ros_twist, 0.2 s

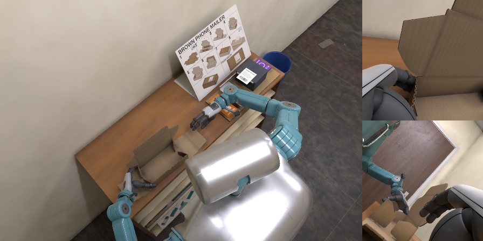R 405 -216 59, 6 76 -64, 5 64 77, 72, tips 15 4 124, 21 90 125, 4 90 125. L 413 107 35, -15 -81 -57, -99 8 14, 96, tips 14 17 120, 22 -107 122, 5 -109 125. Base. Camera -9 198 1223, 38 -29 -88, -69 -72 -6

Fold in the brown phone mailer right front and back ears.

right_twist: {linear: {x: 0.012, y: 0.040, z: -0.027}, angular: {x: 0.01, y: 0.00, z: 0.04}}
right_gripper: {position: 0.072}
right_thumb: {thumb_x: 0.000, thumb_y: 0.000, thumb_z: 0.000}
right_index: {index_x: 0.000, index_y: 0.000, index_z: 0.000}
right_middle: {middle_x: 0.000, middle_y: 0.000, middle_z: 0.000}
left_twist: {linear: {x: 0.000, y: 0.000, z: 0.000}, angular: {x: 0.00, y: 0.00, z: 0.00}}
left_gripper: {position: 0.096}
left_thumb: {thumb_x: 0.007, thumb_y: 0.035, thumb_z: -0.007}
left_index: {index_x: 0.005, index_y: -0.031, index_z: -0.005}
left_middle: {middle_x: 0.000, middle_y: -0.077, middle_z: -0.004}
cmd_vel: {linear: {x: 0.000, y: 0.000}, angular: {z: 0.00}}
